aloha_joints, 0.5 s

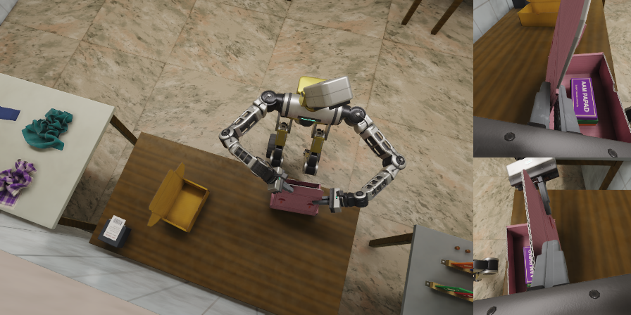R joints 93 34 -62 86 -69 75 -40, 502 -32 1060, 14 74 -66, 98 1 22, 0. L joints 73 52 -64 94 128 -55 106, 507 102 963, 16 -90 -41, -94 -1 -34, 7. Torso joints 281. Base. Camera 845 -125 2440, -30 -13 -94, -23 97 -6
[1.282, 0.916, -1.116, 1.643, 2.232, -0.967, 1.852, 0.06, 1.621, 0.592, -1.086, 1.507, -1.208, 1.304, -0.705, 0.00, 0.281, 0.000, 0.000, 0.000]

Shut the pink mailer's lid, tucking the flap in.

[1.217, 0.996, -1.100, 1.797, 2.159, -0.817, 1.789, 0.05, 1.622, 0.647, -1.220, 1.962, -1.478, 1.105, -0.386, 0.00, 0.280, 0.000, 0.000, 0.000]
